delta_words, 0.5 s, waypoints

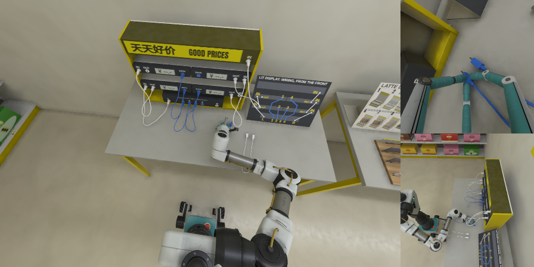R 165 947 564, 22 63 74, -18 78 -60, 8, tips 0 -8 199, 12 4 199, -9 3 199. Base. Camera 960, 0 89 46, 100 0 0

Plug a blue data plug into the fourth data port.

R up 17 near 1 tipaway 0 close 8t500509497i487496496m513495496 B500500500
